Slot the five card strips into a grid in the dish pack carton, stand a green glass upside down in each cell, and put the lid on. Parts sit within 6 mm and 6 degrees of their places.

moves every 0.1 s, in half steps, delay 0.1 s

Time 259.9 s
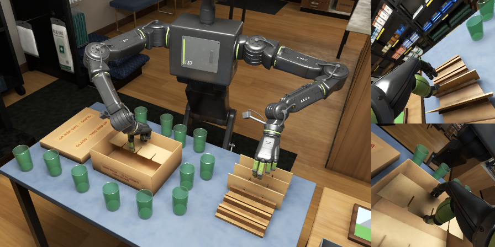C537 R463720511501600502547497588062t515508625i524584625m506586625r490542558l478540553e422640549 L575707459502600490540508591020t515471624i524436625m506435625r490460566l478461560e649646532

R499474504
R499474504
R499474504
R499474504
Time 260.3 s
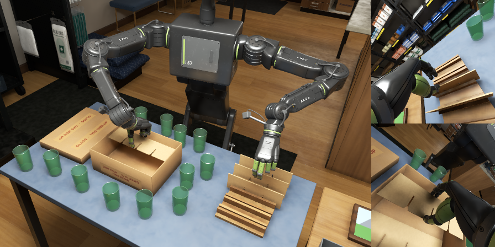C537 R463715511501600502547497588062t515508625i524584625m506586625r490542558l478540553e422638549 L575707459502600490540508591020t515471624i524436625m506435625r490460566l478461560e649646532

R500476506
R500476506
R499474504
R499474504
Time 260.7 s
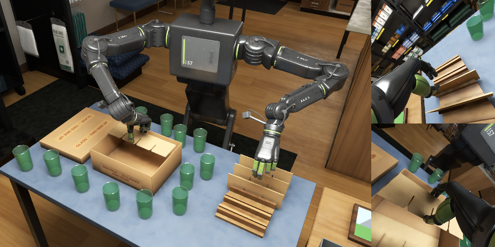C537 R463708511501600502547497588062t515508625i524584625m506586625r490542558l478540553e421634551 L575707459502600490540508591020t515471624i524436625m506435625r490460566l478461560e649646532

R499476504
R499480504
R499486504
hold
